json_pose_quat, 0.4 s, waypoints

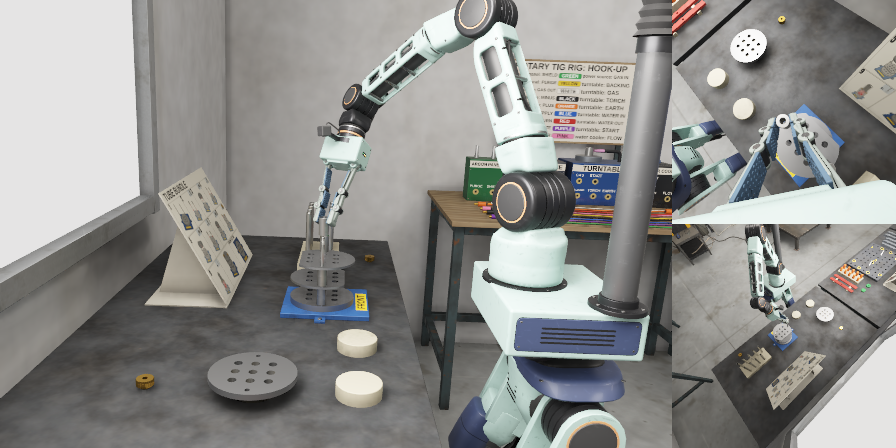R 404 -229 1080, 24 43 -87, 87 -50 0, 21. Base. Camera 372 1029 1360, 1 -97 -23, -100 -2 4
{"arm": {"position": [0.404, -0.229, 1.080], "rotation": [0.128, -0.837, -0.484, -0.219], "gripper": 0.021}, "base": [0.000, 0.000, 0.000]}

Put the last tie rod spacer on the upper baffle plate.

{"arm": {"position": [0.404, -0.228, 1.055], "gripper": 0.000}}
